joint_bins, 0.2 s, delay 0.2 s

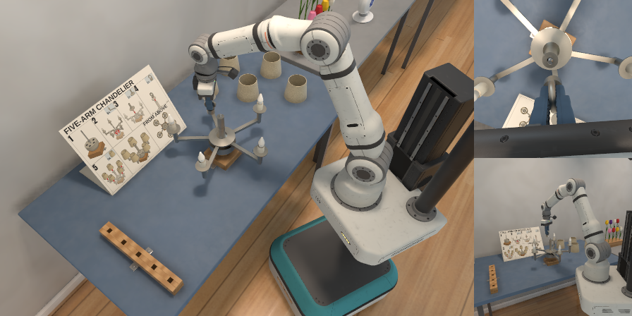R joints 53 24 94 0 62 -23, 383 -435 282, 0 0 -100, 49 87 -1, 8. Torso joints 464. Base. Camera 676 426 1157, -25 -56 -79, -90 43 -2

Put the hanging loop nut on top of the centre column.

130 127 134 129 125 126 1 128 128 128 128
